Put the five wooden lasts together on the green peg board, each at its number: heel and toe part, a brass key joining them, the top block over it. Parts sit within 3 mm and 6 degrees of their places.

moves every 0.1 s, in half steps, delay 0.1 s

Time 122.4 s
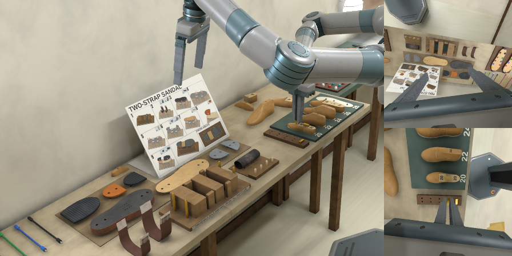C527 R588729702499600500561500421009e621652778 L483630592482598509456500410128e549604534

R604498618501578498500
R615500630501590498500
R619500634500596500500
R621500636500600500500
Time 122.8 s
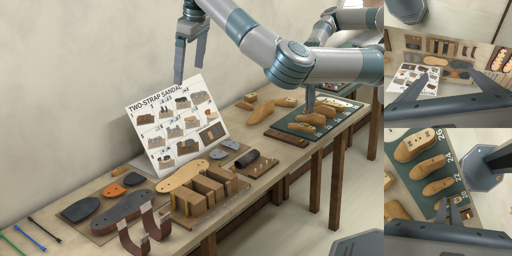C527 R606729723500600500517500401009e645652793 L483629592482598509456500410128e549604534

R619500634500598500500e714470549
R613500626501590498500e699460531
R602498617501580498500
R587500598501566498500
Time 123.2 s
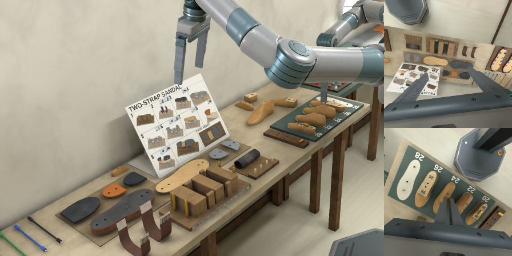C527 R626729746499600500460499408009e683648804 L483629593482598509456500410128e549604534

R571502579500552500500
R550510556500536500500
R532520536500522500500
R517528518501512498500
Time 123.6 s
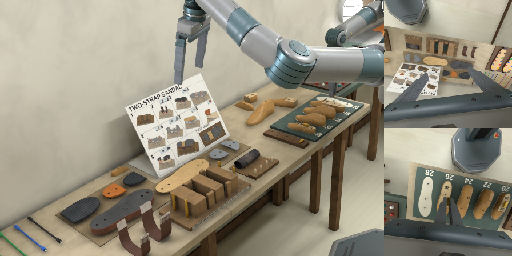C527 R637730760499600499434499425009e707642803 L483629593482598509456500410128e549604534

R507534507
R502528501
R501520498
hold
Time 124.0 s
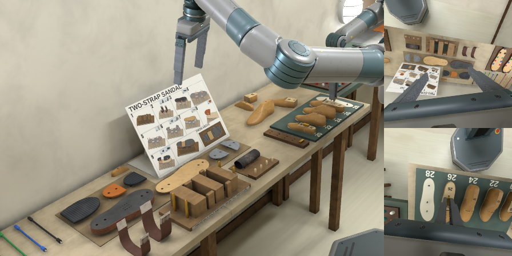C527 R639736761500600500431500427009e709643803 L483629593482598509456500410128e549604535

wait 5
R501500498
hold
hold
hold
